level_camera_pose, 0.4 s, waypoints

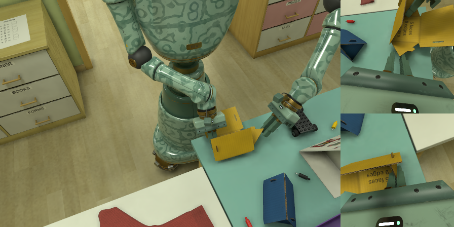R 104 900 519, 18 81 -55, -97 6 -23, 1. L 288 863 551, -59 72 -35, -20 29 94, 15. Base. Camera 1676, -6 80 60, 100 7 0
R526725380518581445403506477001 L572716388441572465480529594015 B500500500

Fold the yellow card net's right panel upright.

R526729380511582443403497477000 L567720384438561451481549585015
